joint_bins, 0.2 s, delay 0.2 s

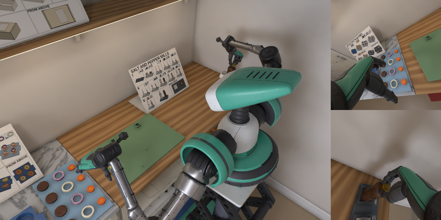R joints -28 119 13 67 84 -80 95, 445 -686 188, 0 0 -100, -22 -98 0, 17, tips 15 31 124, 23 61 125, 6 64 125, -10 42 56, -22 42 51. L joints -3 55 55 126 63 -108 16, 342 480 239, 0 0 -100, -96 -27 0, 96, tips 15 12 123, 21 -106 124, 4 -106 125, -13 -107 122, -28 -104 102. Torso joints 265. Base. Camera -231 702 1037, 52 -55 -65, -73 -69 0

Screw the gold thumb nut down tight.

128 129 128 128 128 128 128 7 128 123 130 129 131 129 128 130 129 128 128 128 128 128 128 128 128 127 127 128 129 128 255 128 128 128 128 128 128 128 128 128 128 128 128 128 128 128 128 128 128 128
